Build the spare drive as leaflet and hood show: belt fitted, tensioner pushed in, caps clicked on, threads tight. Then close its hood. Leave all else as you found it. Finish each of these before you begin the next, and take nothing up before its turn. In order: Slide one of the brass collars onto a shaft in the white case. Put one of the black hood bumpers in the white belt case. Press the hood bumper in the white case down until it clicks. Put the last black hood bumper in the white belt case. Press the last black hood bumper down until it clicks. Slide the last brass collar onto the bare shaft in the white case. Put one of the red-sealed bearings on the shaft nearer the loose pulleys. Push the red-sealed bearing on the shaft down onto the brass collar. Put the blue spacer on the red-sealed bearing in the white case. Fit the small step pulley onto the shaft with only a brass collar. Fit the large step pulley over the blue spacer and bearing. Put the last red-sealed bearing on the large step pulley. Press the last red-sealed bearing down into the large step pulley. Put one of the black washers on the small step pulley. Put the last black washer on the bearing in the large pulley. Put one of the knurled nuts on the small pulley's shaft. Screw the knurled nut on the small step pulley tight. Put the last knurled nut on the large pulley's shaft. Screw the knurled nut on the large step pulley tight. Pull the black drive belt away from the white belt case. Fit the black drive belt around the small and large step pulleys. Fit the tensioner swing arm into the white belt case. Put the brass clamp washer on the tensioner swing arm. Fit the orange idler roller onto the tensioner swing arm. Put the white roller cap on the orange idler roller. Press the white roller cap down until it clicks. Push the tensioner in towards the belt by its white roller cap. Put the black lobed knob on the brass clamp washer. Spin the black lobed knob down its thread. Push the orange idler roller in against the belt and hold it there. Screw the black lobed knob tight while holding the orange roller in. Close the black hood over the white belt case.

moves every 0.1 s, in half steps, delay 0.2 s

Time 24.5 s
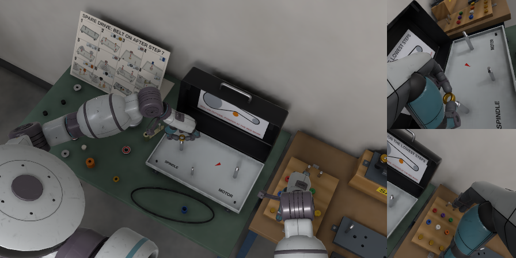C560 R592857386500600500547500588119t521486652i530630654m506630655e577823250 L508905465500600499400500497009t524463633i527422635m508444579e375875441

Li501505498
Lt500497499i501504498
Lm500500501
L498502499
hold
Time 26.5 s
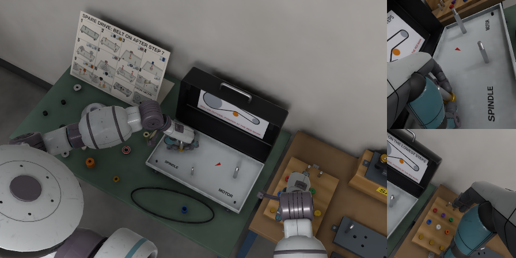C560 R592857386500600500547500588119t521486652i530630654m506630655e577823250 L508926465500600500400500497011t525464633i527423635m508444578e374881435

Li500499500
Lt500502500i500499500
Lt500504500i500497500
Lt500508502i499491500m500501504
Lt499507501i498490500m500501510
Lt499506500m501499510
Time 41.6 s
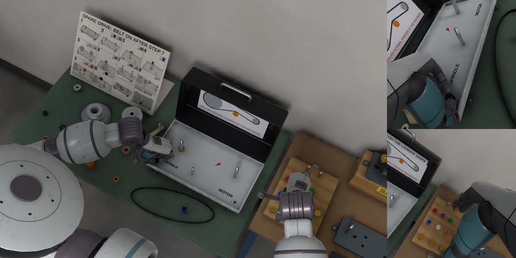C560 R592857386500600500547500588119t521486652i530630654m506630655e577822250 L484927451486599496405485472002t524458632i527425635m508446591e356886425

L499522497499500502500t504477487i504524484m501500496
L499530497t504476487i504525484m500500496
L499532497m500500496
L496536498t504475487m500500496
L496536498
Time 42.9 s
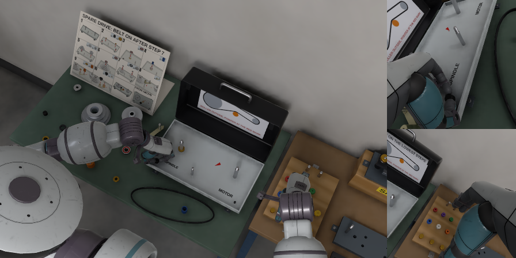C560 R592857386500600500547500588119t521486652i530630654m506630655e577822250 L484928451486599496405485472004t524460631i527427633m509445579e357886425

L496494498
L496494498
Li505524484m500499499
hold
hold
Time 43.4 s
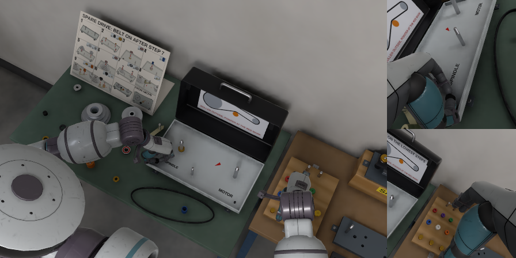C560 R592857386500600500547500588119t521486652i530630654m506630655e577823250 L484927451485599495405485472002t525458633i527426635m509445579e356886425

hold
Lt501487493i502514492
L499500497t500501500i500501500
Li500499500
Lt500501500
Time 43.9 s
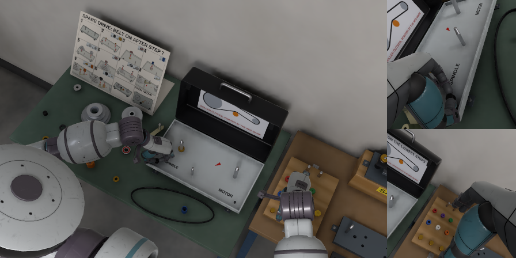C560 R592856386500600500547500588119t521486652i530630654m506630655e577823250 L484927451485599496405485472002t525457633i527425636m509444579e356886425

Lt500501500i500499500
Lt500502500i500499500
Lt500505500i499495499m500500501
Lt500505500m500501506
L500502500m500500507
L500504500i499499500m500500507
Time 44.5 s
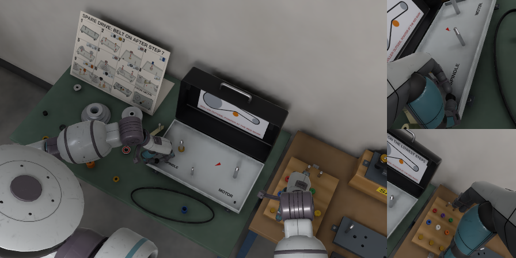C560 R592856386500600500547500588119t521486652i530630654m506630655e577822250 L483926450485599495405484472008t525461633i527421635m509444579e356885425

Lm500500507
Lm500501506
Lt499500500m500501505
hold
hold
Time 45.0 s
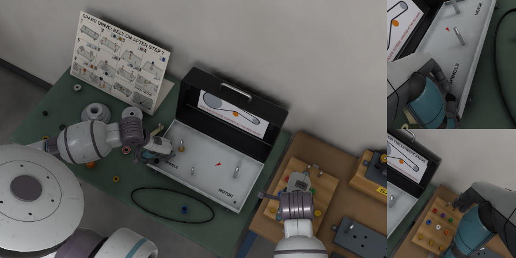C560 R592856386500600500547500588119t521486652i530630654m506630655e577822250 L483927451485599495405484472011t525464633i526419635m509445591e356886425

L484470508494500498500t500503500i500497500
L463440521489500495500
L434432540483500495500
L412450550480500496500
L398464559478500495500
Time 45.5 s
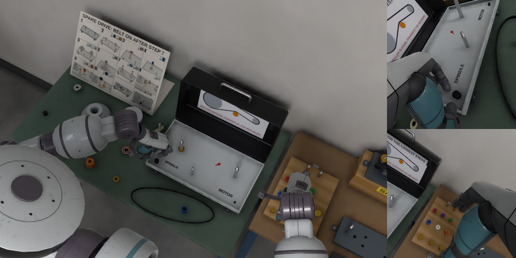C560 R592856386500600500547500588119t521486652i530630654m506630655e577823250 L479919453487599491405485473015t524466633i526417635m509446592e353883427

L392470561481500494500
L390480561483500495500
L391486559484502496500
L392492557486504496500
L392496557489506495500
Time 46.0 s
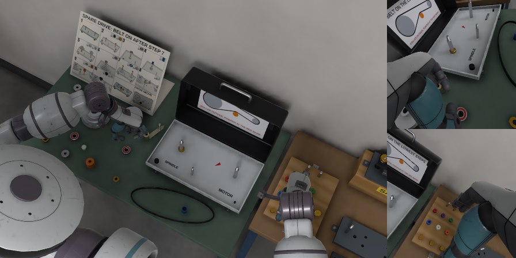C560 R592857386500600500547500588119t521486652i530630654m506630655e576823250 L454911467491597476404485475015t524467633i526416635m509446592e333872430

L392500557493508497500
L390504556494510498500
L391506554499512497500
L392508553503514497500
L392510551505516498500
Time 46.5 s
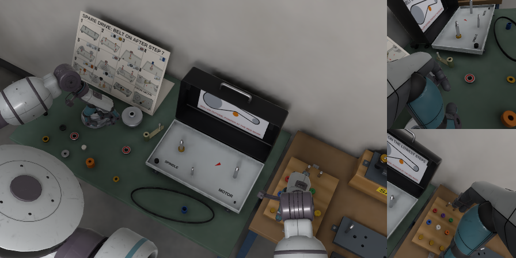C560 R592857386500600500547500588119t521486652i530630654m506630655e576823250 L426910481493595469402487483015t524467633i526416635m509446592e317861428

L393510553508518497500
L392514551512520496500
L392514551515520495500
L391514550517522496500
L391514550518522494500
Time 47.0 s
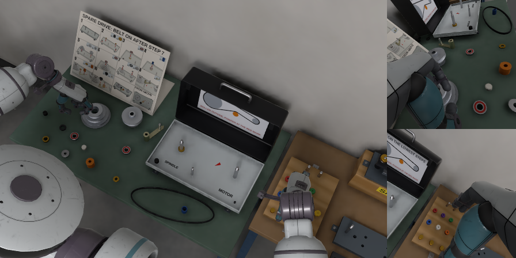C560 R592857386500600500547500588119t521486652i530630654m506630655e576823250 L399913495493597478400492498015t524467633i526416635m509446592e306853426

L392514551518524492500
L395516550521524491500
L408518544518522492500
L425522534516518494500
L457514519
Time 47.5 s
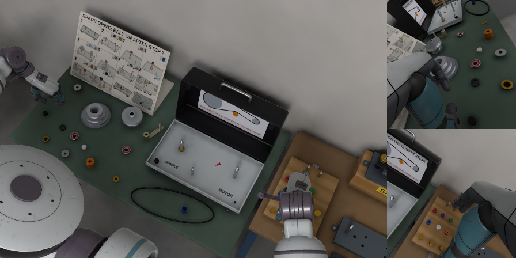C560 R592857386500600500547500588119t521486652i530630654m506630655e576823250 L373916509498600495401499517015t524467633i526416635m509446592e299847422

L484506508504504500500
hold
L503500499
hold
hold
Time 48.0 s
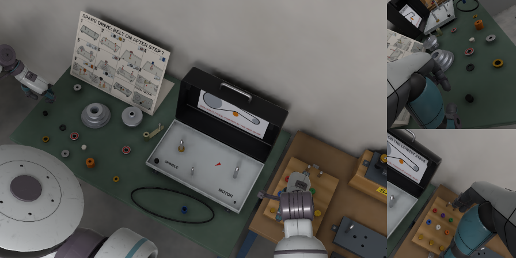C560 R592857386500600500547500588119t521486652i530630654m506630655e577822250 L365919513501600500403501523015t524467633i526416635m509446592e299847422

L503522488
L506544474e495508487
L507562466
L506560470
L505554478
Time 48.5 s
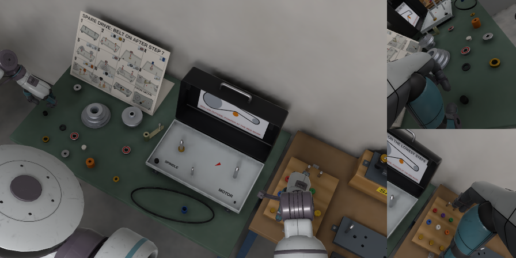C560 R592857386500600500547500588119t521486652i530630654m506630655e577822250 L366925509500600500403500523015t524467633i526416635m509446592e298848420

L502542490
L501532498
L501528498
L501518498
Lt500501501i499499502
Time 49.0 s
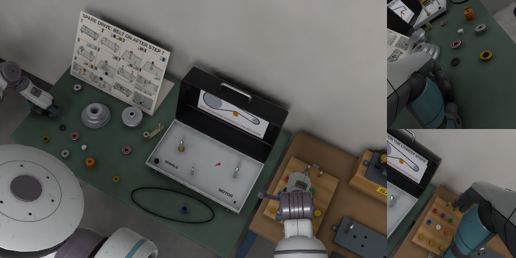C560 R592857386500600500547500588119t521486652i530630654m506630655e577822250 L367935506500600500403500523015t524467633i526417634m509446592e299853418

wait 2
L498514499i499498503
L498512499
L496508498
L496506500t501497501i500501502
Lt500495500i500504501
hold
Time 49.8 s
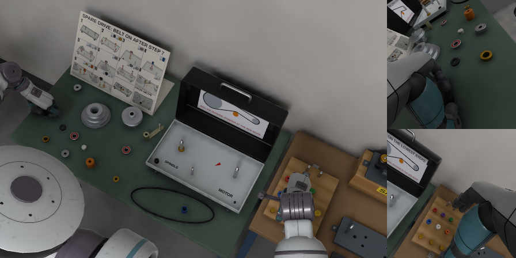C560 R592857386500600500547500588119t521486652i530630654m506630655e577822250 L367935506500600500403500523015t524467633i526417634m509446592e300854418

L498506499i500504501
Li500504501
Lt500499500
Lt500498500i500504501
Lt500497500i500504501
